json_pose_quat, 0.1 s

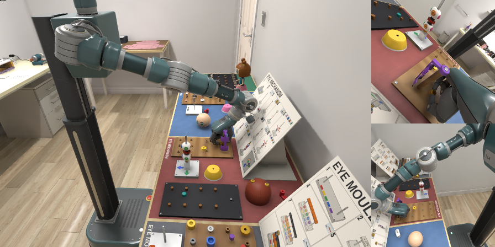R 543 -38 -1, 0 0 -100, -98 -21 0, 4, tips 18 33 107, 18 59 108, 7 45 62, -10 43 56, -22 42 51. Base. Camera 473 -872 615, -8 85 -52, 100 8 -4
{"arm": {"position": [0.543, -0.038, -0.001], "rotation": [0.000, 0.779, -0.627, -0.002], "gripper": 0.004, "thumb": [0.018, 0.033, 0.107], "index": [0.018, 0.059, 0.108], "middle": [0.007, 0.045, 0.062], "ring": [-0.010, 0.043, 0.056], "little": [-0.022, 0.042, 0.051]}, "base": [0.000, 0.000, 0.000]}

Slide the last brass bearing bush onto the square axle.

{"arm": {"position": [0.542, -0.042, 0.032], "rotation": [0.000, 0.785, -0.620, -0.003], "gripper": 0.000, "thumb": [0.018, 0.038, 0.105], "index": [0.019, 0.054, 0.105], "little": [-0.022, 0.042, 0.050]}}
